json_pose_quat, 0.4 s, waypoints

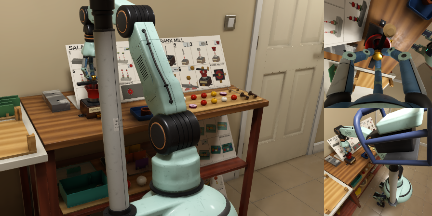R 548 37 172, 0 -1 -100, -99 16 0, 21, tips 0 -19 146, 16 9 147, -17 10 146. Base. Camera -824 517 600, 80 -48 -37, -50 -86 4
{"arm": {"position": [0.548, 0.037, 0.172], "rotation": [0.002, 0.650, -0.760, 0.002], "gripper": 0.021, "thumb": [0.000, -0.019, 0.146], "index": [0.016, 0.009, 0.147], "middle": [-0.017, 0.010, 0.146]}, "base": [0.000, 0.000, 0.000]}

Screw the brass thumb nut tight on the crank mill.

{"arm": {"rotation": [0.002, 0.529, -0.849, 0.002], "gripper": 0.006, "thumb": [0.000, -0.010, 0.143], "index": [0.005, 0.003, 0.140], "middle": [-0.005, 0.003, 0.140]}}
